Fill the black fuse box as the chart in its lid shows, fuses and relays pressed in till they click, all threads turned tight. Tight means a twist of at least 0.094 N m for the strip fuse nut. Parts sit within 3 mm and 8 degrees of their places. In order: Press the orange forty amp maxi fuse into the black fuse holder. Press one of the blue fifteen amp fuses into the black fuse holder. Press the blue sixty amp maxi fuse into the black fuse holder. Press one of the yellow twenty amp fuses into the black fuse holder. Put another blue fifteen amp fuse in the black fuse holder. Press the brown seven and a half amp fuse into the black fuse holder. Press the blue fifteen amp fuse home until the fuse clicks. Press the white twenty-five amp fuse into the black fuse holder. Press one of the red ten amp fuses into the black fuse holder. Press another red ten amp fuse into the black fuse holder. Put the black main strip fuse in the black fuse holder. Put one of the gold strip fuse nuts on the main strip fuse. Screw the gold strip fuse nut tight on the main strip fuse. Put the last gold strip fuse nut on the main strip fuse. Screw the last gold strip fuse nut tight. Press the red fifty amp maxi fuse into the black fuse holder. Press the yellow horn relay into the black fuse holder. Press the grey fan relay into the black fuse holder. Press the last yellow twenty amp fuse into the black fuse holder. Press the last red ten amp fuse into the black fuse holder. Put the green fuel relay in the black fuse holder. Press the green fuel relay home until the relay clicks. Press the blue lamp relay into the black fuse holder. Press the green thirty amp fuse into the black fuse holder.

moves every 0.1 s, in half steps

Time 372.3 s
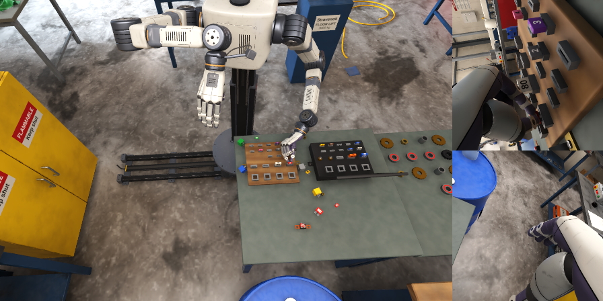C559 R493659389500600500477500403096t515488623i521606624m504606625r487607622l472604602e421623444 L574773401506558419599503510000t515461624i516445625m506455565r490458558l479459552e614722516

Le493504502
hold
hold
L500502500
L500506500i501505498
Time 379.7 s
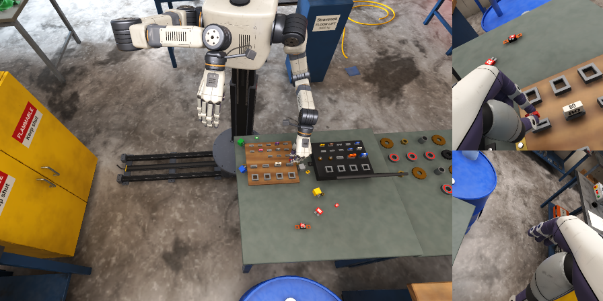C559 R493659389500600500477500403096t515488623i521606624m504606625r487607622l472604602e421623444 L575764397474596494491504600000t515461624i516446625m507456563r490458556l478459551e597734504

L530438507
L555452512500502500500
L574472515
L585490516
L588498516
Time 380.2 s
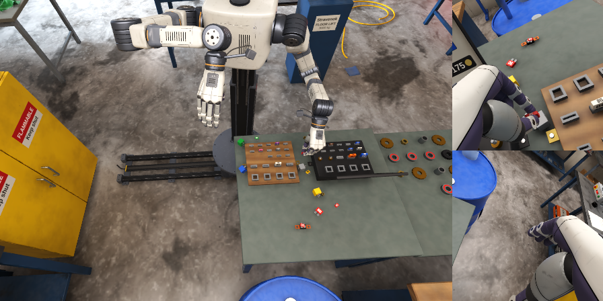C559 R493659389500600500477500403096t515488623i521606624m504606625r487607622l472604602e421623444 L590754400474596494492504600000t515461624i516446625m507456563r490458556l478459551e608729507

L588500516
L587500518
L587500518e527474520
L588500516e523476516
L588500516e525476513
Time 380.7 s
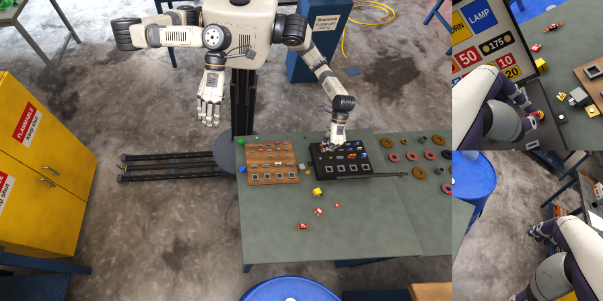C559 R493659389500600500477500403096t515488623i521606624m504606625r487607622l472604602e421623444 L613754405474596494492504600000t515461624i516446625m507456563r490458556l478459551e617721513

L587502518
L588502516
L585504516
L569518514
L554534511
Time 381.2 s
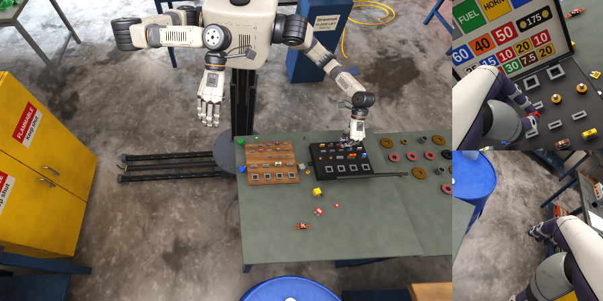C559 R493659389500600500477500403096t515488623i521606624m504606625r487607622l472604602e421623444 L635755410474596494492504600000t515461624i516446625m507456563r490458556l478459551e623716514

L530540504
L509538502
L499526502
hold
L498500499
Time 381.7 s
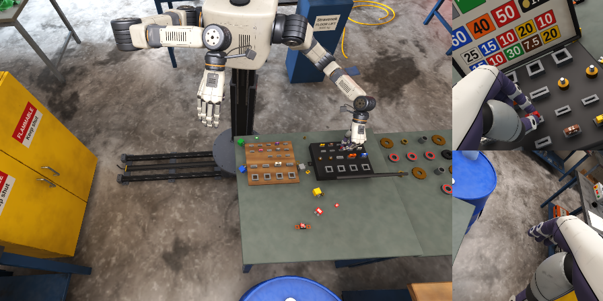C559 R493659389500600500477500403096t515488623i521606624m504606625r487607622l472604602e421623444 L639763411474596494492504600000t515461624i516446625m507456563r490458556l478459551e622717514

hold
L500500500500502500500
L500508500500504500500
L501514498500504500500
L501516498500504500500
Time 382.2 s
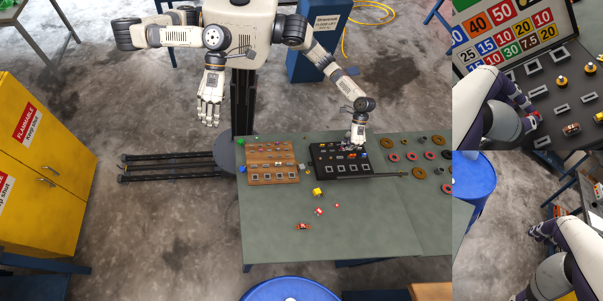C559 R493659389500600500477500403096t515488623i521606624m504606625r487607622l472604602e421623444 L639765411474596495495504600000t515461624i516446625m507456563r490458556l478459551e622717513

L502516501
hold
hold
hold
hold
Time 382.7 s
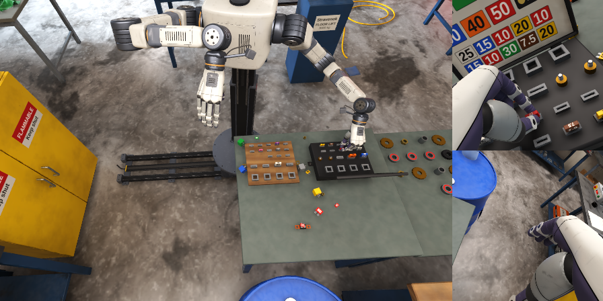C559 R493659389500600500477500403096t515488623i521606624m504606625r487607622l472604602e421623444 L639765411474596495495504600000t516461624i516446625m507456563r490458556l478459551e622717513

L503508503t502484494i503514494m500499500r499499499l500499499
L507510504i503515494
L507510504
Lt500484494
L496508502
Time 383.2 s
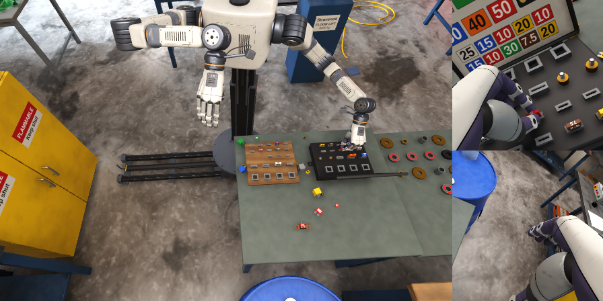C559 R492659389500600500477500403096t515488623i521606624m504606625r487607622l472604602e421623444 L640766411474596494495504600000t517460624i518445625m507455563r490457555l478458550e622717512

L492508501
L493508502
hold
hold
L492510501
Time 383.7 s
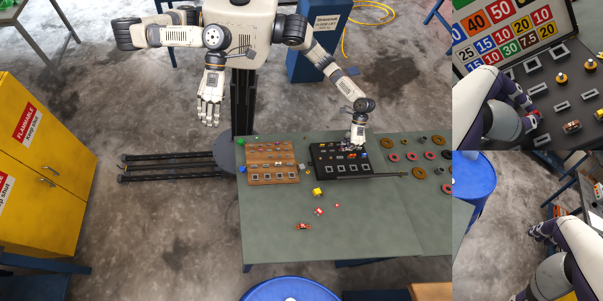C559 R493659389500600500477500403096t515488623i521606624m504606625r487607622l472604602e421623444 L639766411474596494495505600000t516460624i518445625m507455563r490457555l478458550e622717513

L489510501
hold
hold
L503510503
L509510502
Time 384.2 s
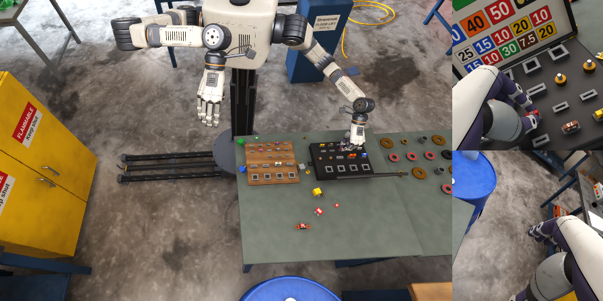C559 R493659389500600500477500403096t515488623i521606624m504606625r487607622l472604602e421623444 L639766411474596494495505600000t516460624i518445625m507455563r490457555l478458550e621717513

L507510501
L504510501
hold
hold
L498502499t501486495
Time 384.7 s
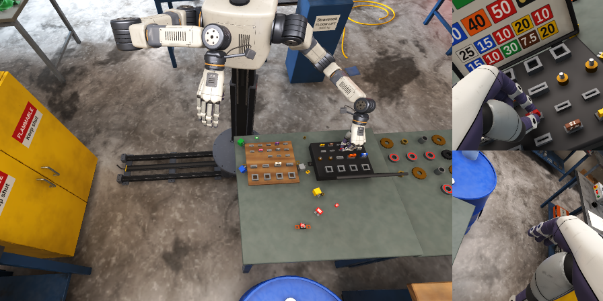C559 R492659389500600500477500403096t515488623i521606624m504606625r487607622l472604602e421623444 L640766411474596494495504600000t516460624i518445625m507455563r490457555l478458550e622717512

L496496499
L496496499500500500500t501487495i501514494
L498496499
L498490499t502488496i501513495
L498484499
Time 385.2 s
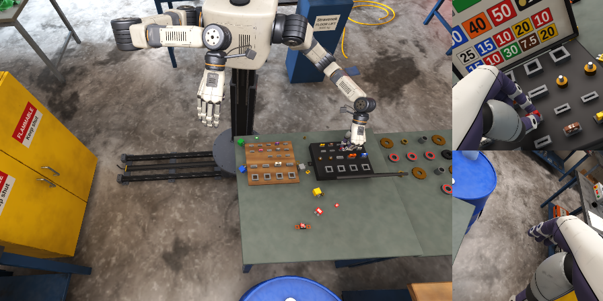C559 R493659389500600500477500403096t515488623i521606624m504606625r487607622l472604602e421623444 L639764411474596495495504600000t516461624i517445625m507455563r490457555l478458550e622717513

L500488500
hold
hold
L500500500
hold
L503508500501506498500
